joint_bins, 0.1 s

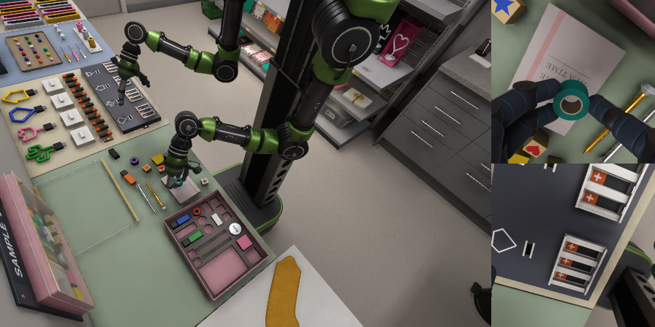R joints 32 -6 117 35 -90 124, 422 -361 958, 0 0 -100, -87 -50 0, 126, tips 0 -75 146, 12 74 147, -12 74 147. L joints -29 -6 110 -35 -85 -120, 437 89 920, 0 -1 -100, 83 56 -1, 21, tips 0 20 145, 12 -19 147, -12 -18 147. Torso joints 730. Base. Camera 612 554 1730, -43 -41 -80, -83 54 16

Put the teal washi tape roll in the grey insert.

128 128 128 128 128 128 255 128 128 128 128 128 128 128 128 128 145 121 133 140 139 106 12 128 128 128 128 128 128 128 128 128 128 128 128 128
